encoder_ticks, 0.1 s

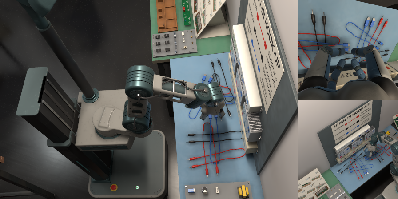R joints 13 -10 6 120 -24 52 -36, 533 42 127, 0 25 -97, 61 77 20, 32, tips 0 -25 157, 26 0 158, 0 26 158, -26 0 158. Torso joints 529. Base. Camera 469 -580 1377, -15 48 -87, 99 3 -16
2199,1929,2116,3417,1777,2638,1638,32,0,-25,157,26,0,158,0,26,158,-26,0,158,529,0,0,2048

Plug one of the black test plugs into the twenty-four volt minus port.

2191,1947,2166,3408,1726,2588,1685,32,0,-26,158,26,0,158,0,26,158,-26,0,158,529,0,0,2048
